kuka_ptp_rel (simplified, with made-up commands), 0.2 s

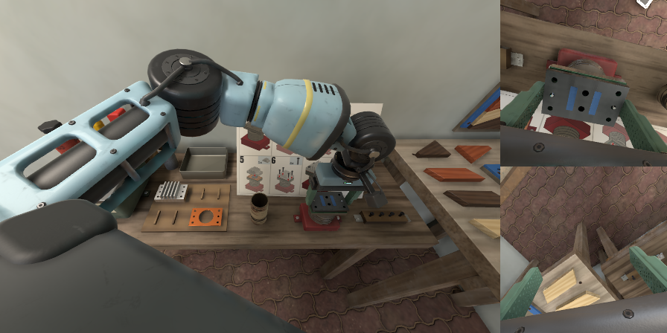R joints 125 80 -72 118 -76 111 -139, 387 -410 1055, 1 1 -100, 0 100 1, 110. L joints 127 0 -108 77 -77 75 -83, 512 -53 890, 1 0 -100, -41 91 0, 94. Torso joints 393. Base. Head 24 47. Camera 192 32 1296, 62 28 -73, 41 -91 0

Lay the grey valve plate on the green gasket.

L: PTP_REL {A1 -0.41, A2 -0.09, A3 -0.21, A4 -0.15, A5 -0.29, A6 -0.30, A7 -0.01}
L: GRIP(83.6)
